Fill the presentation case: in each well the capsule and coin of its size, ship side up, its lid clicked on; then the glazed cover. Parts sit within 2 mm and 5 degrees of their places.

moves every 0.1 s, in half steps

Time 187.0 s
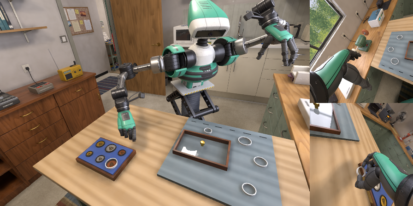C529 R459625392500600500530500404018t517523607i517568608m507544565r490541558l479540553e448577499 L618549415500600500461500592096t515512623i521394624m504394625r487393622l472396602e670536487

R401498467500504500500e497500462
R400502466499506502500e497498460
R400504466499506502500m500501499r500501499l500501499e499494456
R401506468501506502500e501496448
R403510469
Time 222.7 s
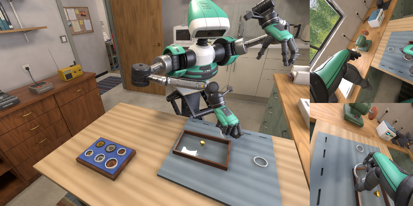C529 R568621384501600500546499411030t516516608i516578608m506544567r490540560l479540554e478561429 L618549415500600500461500592096t515512623i521394624m504394625r487393622l472396602e670536487

R394494500m500500497r500501497l500501498
R394496500
R394496498m500500497l500501498
R394496498
R394498498m500501498r499501499l500501499
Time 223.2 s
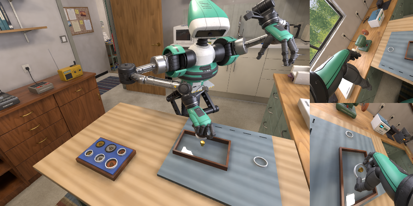C529 R540619384501600500547500412030t516516608i516578608m506544564r490541557l478541552e458565450 L618549415500600500461500592096t515512623i521394624m504394625r487393622l472396602e670536487

R394500500
R392500499
R394500498r500502499e472518579
R394502498e476518572
R394504498e483518566
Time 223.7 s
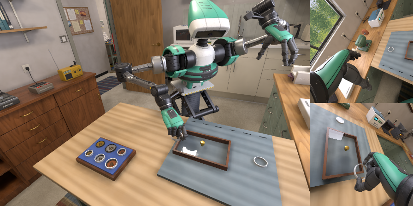C529 R511619385501600500547500412030t516516608i516578608m506545563r490543556l478542551e448569471 L618549415500600500461499592096t515512623i521394624m504394625r487393622l472396602e670536487

R392502497499500502500e489514559
R392504497e493514552
R392504497e495512544
R392506497e497512537
R394508498
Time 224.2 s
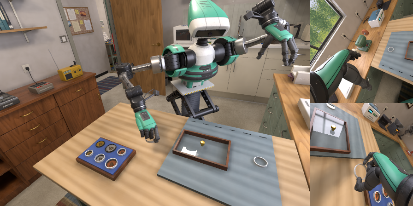C529 R485619384500600500547500412030t516516608i516578608m506545563r490543556l478542551e447573485 L618549415500600500461500592096t515512623i521394624m504394625r487393622l472396602e670535487

R394508498
R392508499
R392510499e500508506
R394512498e502510499
R396514498e502510492
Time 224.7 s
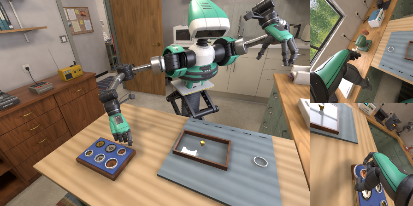C529 R454622384501600500547499412030t516516608i516578608m506545563r490543556l478542551e447575488 L618549415500600500461500592096t515512623i521394624m504394625r487393622l472396602e670536487

R405516497e502508486
R417522498
R437524500501502502500
R458522500
R479516500
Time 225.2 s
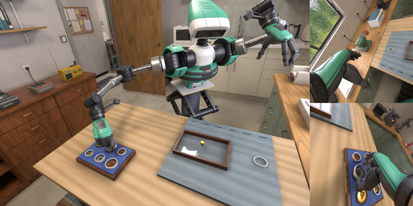C529 R437627384500600500547500411030t516516608i516578608m506545563r490543556l478542551e447576484 L618549415500600500461500592096t515512623i521394624m504394625r487393622l472396602e670536487

hold
hold
hold
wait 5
R499510502502500499500
R497518503503500497500
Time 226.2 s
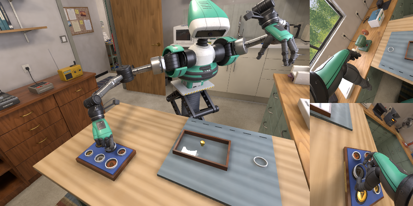C529 R436628384500600501546501411030t516516608i516578608m506545563r490543556l478542551e447576483 L618549415500600500461500592096t515512623i521394624m504394625r487393622l472396602e670536487

R499518502503500497500
R500514500
R500514500
R500516500
R500520500
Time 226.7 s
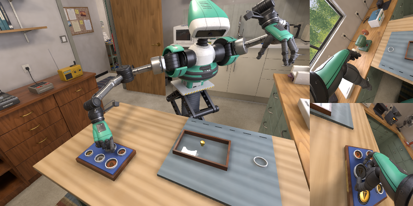C529 R436630384502600502546501411031t516516607i516578607m506545563r490543556l478542551e447576482 L618549415500600500461500592096t515512623i521394624m504394625r487393622l472396602e670536487

R499522502
R499522502
R500518500
R500510500
R500502500
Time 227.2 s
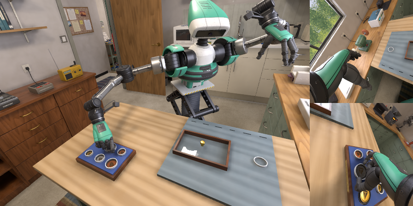C529 R436631385502600502546501411031t516516607i516578607m506545563r490543556l478542551e447576482 L618549415500600500461500592096t515512623i521394624m504394625r487393622l472396602e670536487

R500498500
R500496500
R500496500
hold
hold
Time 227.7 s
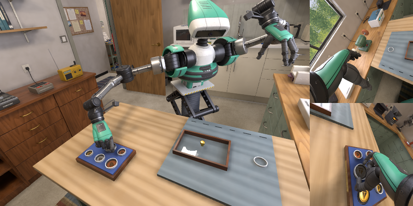C529 R436630384502600502546501411031t516516608i516578608m506545563r490543556l478542551e447576482 L618549415500600500461500592096t515512623i521394624m504394625r487393622l472396602e670536487

hold
hold
R500504500t500504499i500497500
R500506500t499500500i500499500
R500500500t500499501i500501500
R500490500t500498502i500502502
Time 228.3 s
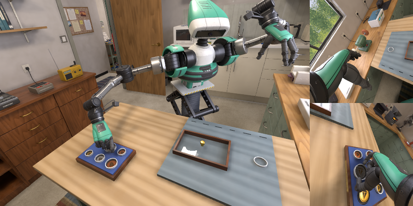C529 R436630384502600502546501411031t516515608i516578608m506545563r490543556l478542551e447575482 L618549415500600500461500592096t515512623i521394624m504394625r487393622l472396602e670536487

R500472500t500497504i500503503
R506456500i499504506m500499504r500498504l500498502
R535458496t499498502m500498507r500499503l501498503
R565470490t499499502m500498507r500498507l501498504
R590484485m500500506l501499505e501500504
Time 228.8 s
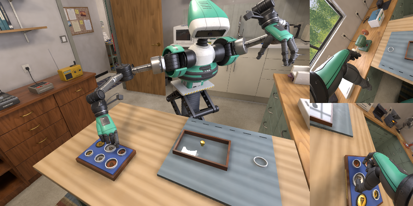C529 R443621383502600502546501411036t515512612i515583614m506543569r490541560l479540554e447574484 L618549415500600500461500592096t515512623i521394624m504394625r487393622l472396602e670536487

R601494482t500499501m500501504r500500504
R608500482498498499500m500501503r500500502l500500503
R608504482r500500502
R608502482m500500501
R608502482l500500501
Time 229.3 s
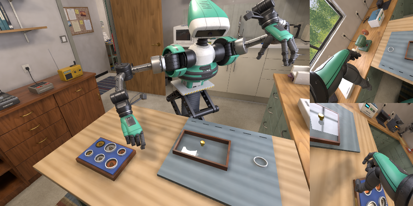C529 R471620378501600502547501412037t515511613i515583614m506544574r490541565l479539559e447572480 L618549415500600500461500592096t515512623i521394624m504394625r487393622l472396602e670535487

R608504482e504492464
R608504482e510492459
R607504484e512492453
R608500482498500499500
R605504483
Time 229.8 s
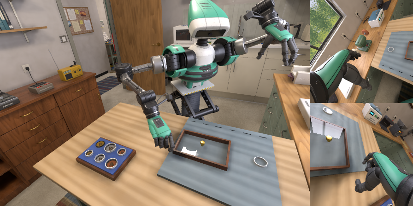C529 R502620372501600502547501412037t515511613i515583614m506543574r490541566l478539560e449569468 L618549415500600500461500592096t515512623i521394624m504394625r487393622l472396602e670536487

R605506483
R608504482
R608504482
R605506483
R605506483
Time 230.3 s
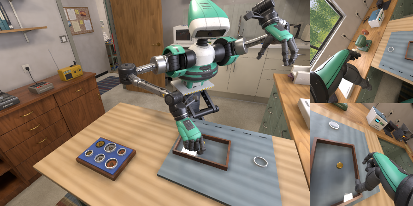C529 R528621368501600502547501412037t515511613i515583614m506543574r490541566l478539560e458565449 L618549415500600500461500592096t515512623i521394624m504394625r487393622l472396602e670536487

R606506481e555482429
R606506481e562480431
R606506481498500501500e567484434
R605508483e575488437
R605510483e580492442
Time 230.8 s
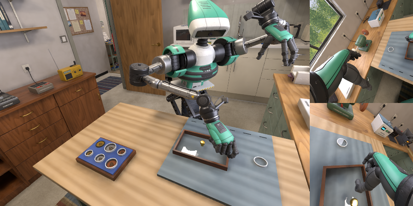C529 R559623362500600501547501412037t515511613i515583614m506543574r490541566l478539560e475561431 L618549415500600500461500592096t515512623i521394624m504394625r487393622l472396602e670536487

R606508481e582496449
R606510481e588494455
R603512483498500499500
R596510485
R583518487
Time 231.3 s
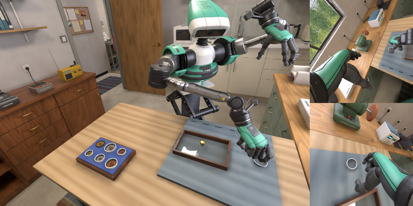C529 R587625357500600501547501412037t515511613i515583614m506543574r490541566l478539560e499560419 L618549415500600500461500592096t515512623i521394624m504394625r487393622l472396602e670535487

R562518487
R540518491
R520512496
R507506498498500499500
hold
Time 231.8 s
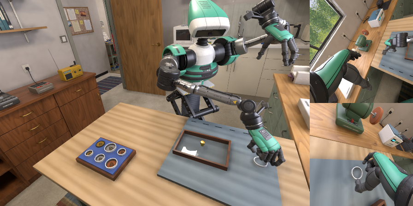C529 R594628355500600500547500412037t515511613i515583614m506543574r490541566l478539560e509563417 L618549415500600500461500592096t515512623i521394624m504394625r487393622l472396602e670535487

R500502500
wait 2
R499520502
R499536502
R501538502
R502528501e504504499
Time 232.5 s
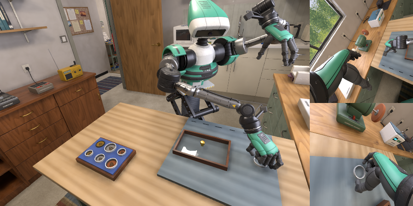C529 R595633355500600500547500411037t515511613i515583614m506543574r490541566l478539560e510565417 L618549415500600500461500592096t515512623i521394624m504394625r487393622l472396602e670535487

R502516501
hold
hold
hold
R499504502t500503496i500498496
R499502502t501505493i501495493
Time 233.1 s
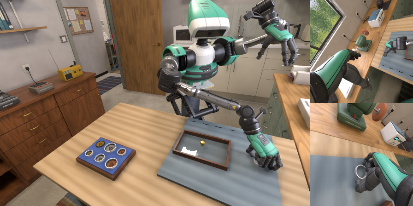C529 R595635356500600500547500411035t515513611i515581612m506543574r490541566l478539560e510565416 L618549415500600500461500592096t515512623i521394624m504394625r487393622l472396602e670536487

R500502500t501505494
R500502500t501504497i501496497
R500504500t501505499i501496500
Rt501505500i501495500
Rt500504500i500495500
Rt500501500i500499500
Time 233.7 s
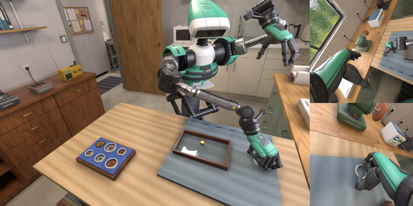C529 R595635355500600500547500412025t516519607i516575608m506543574r490541566l478539560e510565416 L618549415500600500461500592096t515512623i521394624m504394625r487393622l472396602e670536487

Rt500503499i500496499m500500499r500500499l500500499
R498500501i501496498m500500497r500500497l501500497
R491482503t500504499
R480462504t500505499i501495499m500500497r500500497l501501497
R449454510t500506499i500494499m500500497r500500497l500500498
R420462518m500500497l500500498
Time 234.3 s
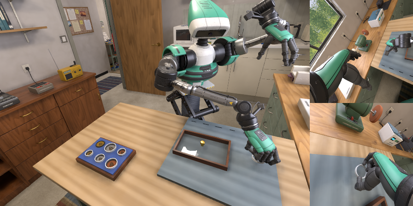C529 R590628357500600500547500412025t516519607i516574608m506544570r490541561l479540556e504563418 L618549415500600500461500592096t515512623i521394624m504394625r487393622l472396602e670536487

R400470520t500507498i501493498m500500497r500500497l500501498e404480530
R394478521e403484538
R393484523m500500497r500501497l500501498e405494545
R393488523e409500552
R393492523m500500497l500501498e416504557
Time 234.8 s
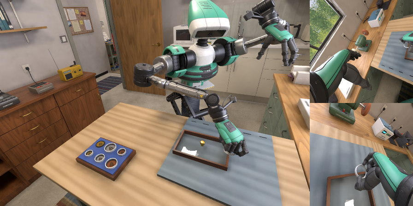C529 R565622362500600499547499412025t516519607i516574608m506544566r490541558l479541553e479560428 L618549415500600500461500592096t515512623i521394624m504394625r487393622l472396602e670536487

R391492522m500501498r499501498
R391496524
R391494522
R391496522
R391498522
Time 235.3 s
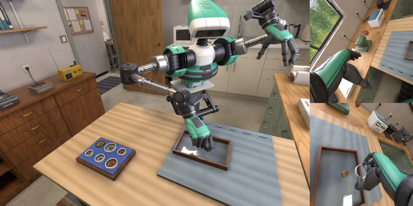C529 R536620368500600499547499412026t516519607i516574608m506545563r490542556l478541551e459564447 L618549415500600500461500592096t515512623i521394624m504394625r487393622l472396602e670536487

R393498523
R394500521
R394502521
R392502520e476520574
R391502522e481522572
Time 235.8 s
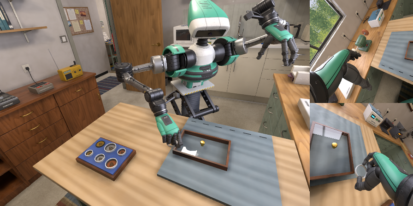C529 R505619375500600500547500412026t516519607i516574608m506545563r490542556l478541551e449568468 L618549415500600500461500592096t515512623i521394624m504394625r487393622l472396602e670536487

R393502523e485520564
R394502521e491520558
R392504520
R392506520
R393508523
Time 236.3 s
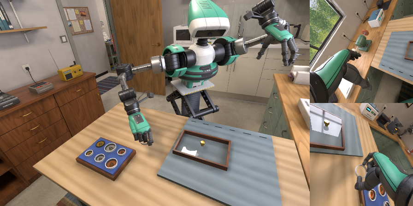C529 R476620381501600500547500412026t516519607i516574608m506545563r490542556l478541551e447573483 L618549415500600500461500592096t515512623i521394624m504394625r487393622l472396602e670536487

R393508523
R392508520e501514523
R392508520e502514515
R394510521e502510509
R393512523499502502500e500506500
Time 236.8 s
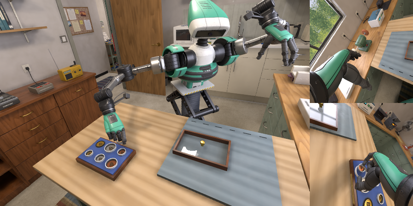C529 R450621386501600500547499412026t516519607i516574608m506545563r490542556l478541551e447576489 L618549415500600500461500592096t515512623i521394624m504394625r487393622l472396602e670536487

R396516521e501506496
R403518519e500504485
R416522517
R436524512501500502500
R458524508
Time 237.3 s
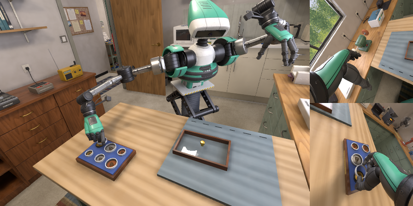C529 R424626392501600500547499412026t516519607i516574608m506545563r490542556l478541551e447577486 L618549415500600500461500592096t515512623i521394624m504394625r487393622l472396602e670536487

R477516506
hold
hold
hold
hold
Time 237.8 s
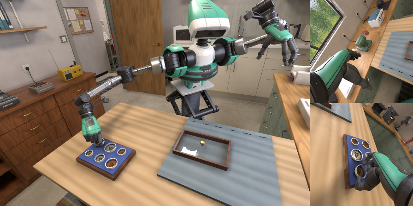C529 R421628392500600500547500412026t516519607i516574608m506545563r490542556l478541551e447577485 L618549415500600500461500592096t515512623i521394624m504394625r487393622l472396602e670536487

hold
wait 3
R500510500504500493500
R500516500508500488500
R501516498
R500514500
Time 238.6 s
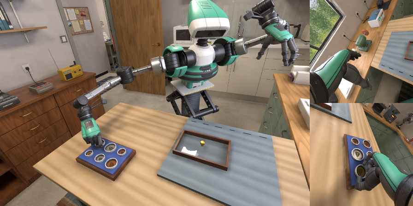C529 R421630392505600503547500412026t516519607i516574608m506545563r490542556l478541551e448577482 L618549415500600500461500592096t515512623i521394624m504394625r487393622l472396602e670536487

R500512500
R500516500
R500520500
R500522500
R500520500
hold
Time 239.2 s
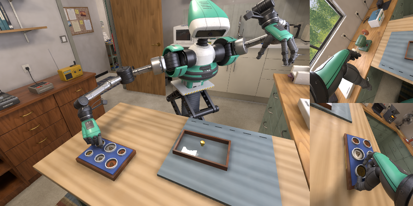C529 R421631393505600502547500411026t516519606i516575607m506545563r490542556l478541551e448577481 L618549415500600500462500592096t515512623i521394624m504394625r487393622l472396602e670536487

R498510499
R498502499
R500498500
R500496500
hold
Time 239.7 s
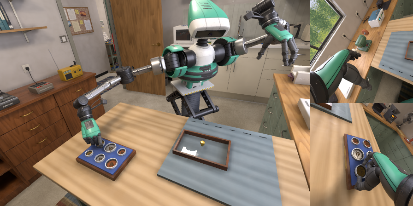C529 R421631392505600503547500412026t516519607i516574608m506545563r490542556l478541551e448577482 L618549415500600500461500592096t515512623i521394624m504394625r487393622l472396602e670536487

hold
hold
hold
hold
R500498500
R500496500
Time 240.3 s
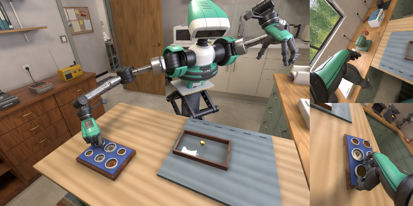C529 R421630393505600503547500412026t516519607i516575608m506545563r490542556l478541551e448577482 L618549415500600500461500592096t515512623i521394624m504394625r487393622l472396602e670536487

hold
hold
hold
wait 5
R500504500
R502506501
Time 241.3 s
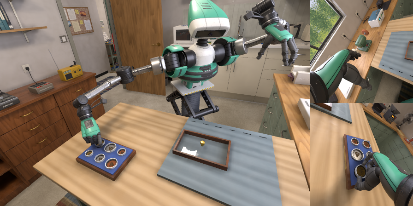C529 R421630393505600503547500412026t516519607i516575608m506545563r490542556l478541551e447577482 L618549415500600500461500592096t515512623i521394624m504394625r487393622l472396602e670536487

R502506501
hold
hold
hold
hold
hold
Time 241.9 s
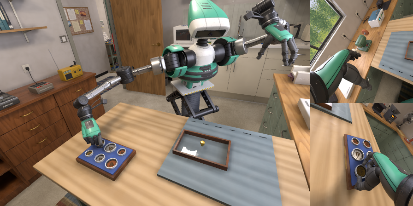C529 R421630393505600503547500412025t516519607i516575608m506545563r490542556l478541551e448577482 L618549415500600500461500592096t515512623i521394624m504394625r487393622l472396602e670536487

R500504500t500503499i500496499
R500508500t500501500i500499500
Rt500499500i500501500
R500500500t500498500i500502500
R500482500t500497501i500503500
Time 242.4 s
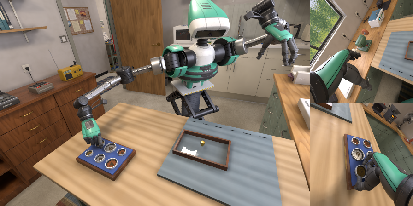C529 R421630393505600503547500412028t516517607i516576608m506545563r490542556l478541551e448577482 L618549415500600500461500592096t515512623i521394624m504394625r487393622l472396602e670536487

R502460494i499504501m500500502r500499501l500499501
R509444476m500499506r501497503l500499504
R519442449497500503500i500501500m500499507r500499506l500499503
R528456427496500505500t499499500m500499507r500500505l501499506
R534472414498500506500m500500505r500500503
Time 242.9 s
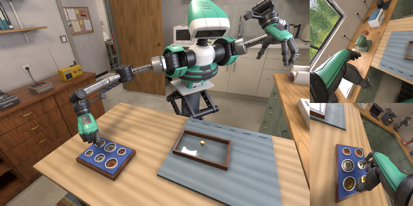C529 R426617381503600501547500412031t516515608i516579608m506543572r490540562l478540557e448573475 L618549415500600500461500592096t515512623i521394624m504394625r487393622l472396602e670536487

R533484416499500504500r500500502l501499504
R528492427497500503500r500500502
R521496444497500503500m500500501r500500502
R514500460r500500502
R509500478r500500502
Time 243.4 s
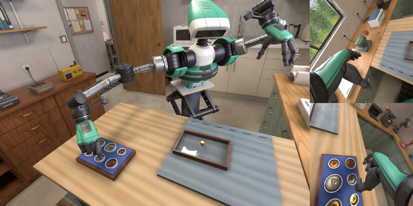C529 R431615365501600501547500412031t515515608i516579608m506543574r490540565l479539559e452567460 L618549415500600500461500592096t515512623i521394624m504394625r487393622l472396602e670536487

R503502490
R501502498498500501500
hold
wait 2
Rt500500501i499501502
Rt502496507i499507509
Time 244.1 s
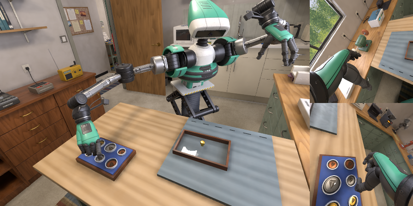C529 R432615364500600500547500412032t515515609i515580610m506543574r490540566l479539559e452567460 L618549415500600500461500592096t515512623i521394624m504394625r487393622l472396602e670536487

Rt504487514i499516515
Rt501479514i500520513
Rt497479507i501514506
Rt500486501i501506501
Rt498494499i500504499
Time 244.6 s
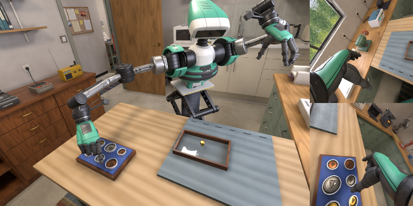C529 R432615364500600500547500412069t517489623i515602625m506543574r490540566l479539559e452567460 L618549415500600500461500592096t515512623i521394624m504394625r487393622l472396602e670536487

hold
hold
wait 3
R524500503t500507502i500498501
R552496507t500513501i500492501
R576496512t500516501i500488501
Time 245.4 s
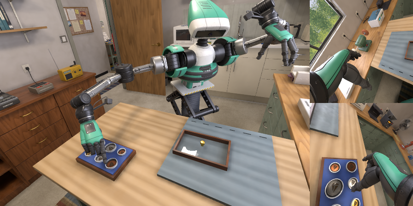C529 R437615365500600500547500412062t515495625i515601625m506543574r490540566l479539559e451568463 L618549415500600500461500592096t515512623i521394624m504394625r487393622l472396602e670536487

R594496515t500511500i500488500e487518542
R604498516t500511500i500488500e490518535
R608500515t500513500i500488500e493514529
R610504516t500512500i500488500
R608502515t500510500i500488500
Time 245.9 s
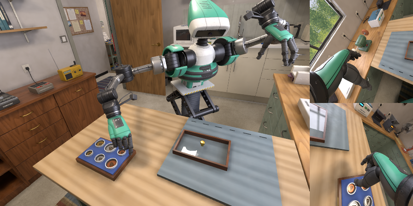C529 R461614368499600500546500411034t515513625i515582625m506543574r490540566l479539559e448571472 L618549415500600500461500592096t515512623i521394624m504394625r487393622l472396602e670535487

R608502517t500500499i500498500
R608502517t500505499i500494499m500500498r500500498l500500499
R608504515t500501500i500496500m500501500r500500501l500500501
R608504515t500503500m500500501r500500501l500500501
R608504515i500499500m500500501r500500501l501500500e507494477
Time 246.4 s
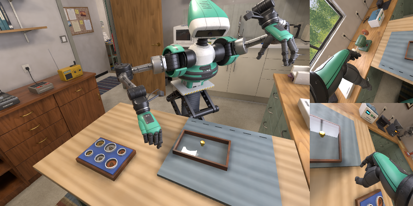C529 R490614372499600500546500411023t515520624i515572625m506544573r490540566l479539560e449569471 L618549415500600500461500592096t515512623i521394624m504394625r487393622l472396602e670535487

R608504517501498498500t501507499i501494499m500500499r500500498l500500498e509496469
R608504517t500499500i500499500m500501500r500500499l500500499
R608506517501500498500t500503500i500496500m500500499
R608506515t499498501i499503501m500500501r500500501l500500501
R606508517
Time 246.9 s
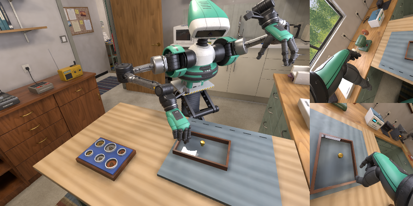C529 R521615376500600500547500412018t515523624i515569625m506544573r490540565l478539559e452567460 L618549415500600500461500592096t515512623i521394624m504394625r487393622l472396602e670536487

R598508514
R584510512
R564512511
R545514509
R524510505
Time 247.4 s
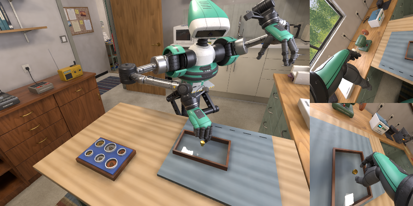C529 R542618379500600500546500411021t515522625i515571626m506544574r490540566l478539560e459564447 L618549415500600500461500592096t515512623i521394624m504394625r487393622l472396602e670536487

R510504501
R502502501
Re498492499
hold
hold
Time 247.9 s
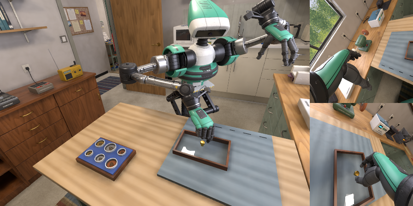C529 R543618379500600500547500411021t515522625i515571626m506544574r490540566l478539560e460563447 L618549415500600500461500592096t515512623i521394624m504394625r487393622l472396602e670535487

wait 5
R499500502
hold
hold
hold
R497518497
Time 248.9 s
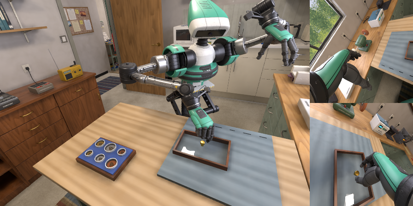C529 R543618379500600500547500412021t515522625i515571626m506544574r490540566l478539560e460563447 L618549415500600500461500592096t515512623i521394624m504394625r487393622l472396602e670536487

R493534496
R494538498
R498532501
R499522502
R500518500
